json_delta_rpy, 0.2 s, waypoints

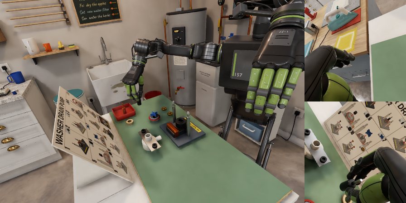R 499 -356 174, 2 1 -100, 99 12 2, 11, tips 15 32 124, 24 59 126, 6 58 125, -10 43 56, -22 42 51. L 527 94 304, 0 0 -100, -100 0 0, 96, tips 15 12 123, 21 -106 124, 4 -106 125, -13 -107 122, -28 -104 102. Base. Camera 911 131 496, -62 -61 -49, -64 76 -12

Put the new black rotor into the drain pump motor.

{"right": {"position": {"x": -15.8, "y": 48.5, "z": 10.8}, "rotation": {"roll": 0.2, "pitch": 0.3, "yaw": 0.1}, "grip": 0.00, "thumb": {"thumb_x": 1.3, "thumb_y": 9.5, "thumb_z": -2.7}, "index": {"index_x": -1.5, "index_y": -6.9, "index_z": -2.4}, "middle": {"middle_x": 0.8, "middle_y": -2.4, "middle_z": -0.6}, "ring": {"ring_x": -0.2, "ring_y": -0.1, "ring_z": -0.1}, "little": {"little_x": 0.5, "little_y": -0.4, "little_z": -0.1}}, "left": {"position": {"x": -0.4, "y": 0.0, "z": 0.1}, "rotation": {"roll": 0.0, "pitch": -0.1, "yaw": 0.0}}, "base": {"forward": -0.1, "left": 0.1, "turn_left": 0.0}}
